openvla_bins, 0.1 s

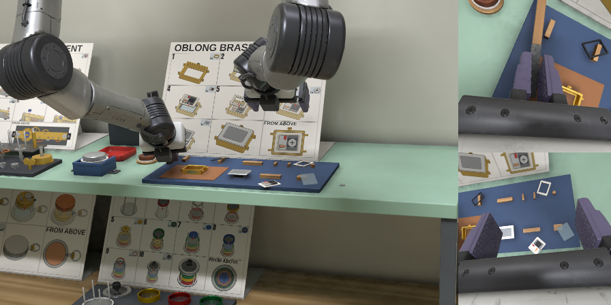R 105 -105 1569, 28 35 89, 95 3 -31, 94. L -134 -1 1731, 13 38 91, 99 -9 -11, 12. Base. Camera 1331, -5 -97 -25

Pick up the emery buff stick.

128 128 128 128 128 128 255 133 124 126 129 139 132 1 128 128 128
